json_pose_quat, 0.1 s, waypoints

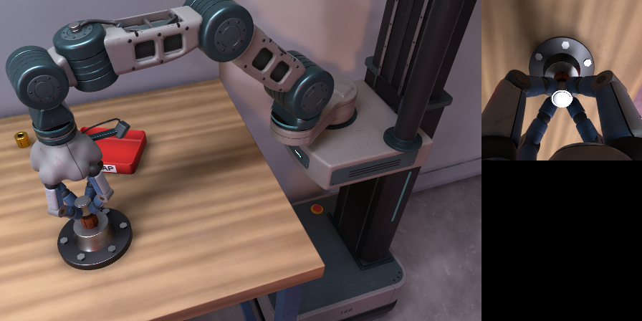R 663 212 110, 0 0 -100, 61 80 0, 23, tips 0 -21 156, 21 0 157, 0 21 157, -21 0 157. Base. Camera 561 799 704, -23 -69 -68, -95 32 0
{"arm": {"position": [0.663, 0.212, 0.110], "rotation": [0.000, -0.319, -0.948, -0.001], "gripper": 0.023, "thumb": [0.000, -0.021, 0.156], "index": [0.021, 0.000, 0.157], "middle": [0.000, 0.021, 0.157], "ring": [-0.021, 0.000, 0.157]}, "base": [0.000, 0.000, 0.000]}

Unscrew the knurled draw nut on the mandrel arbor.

{"arm": {"position": [0.662, 0.212, 0.111], "rotation": [0.001, 0.044, -0.999, -0.001], "gripper": 0.008, "thumb": [0.000, -0.010, 0.152], "index": [0.001, 0.000, 0.146], "middle": [0.000, 0.002, 0.147], "ring": [-0.002, 0.000, 0.147]}, "base": [0.001, 0.000, 0.000]}
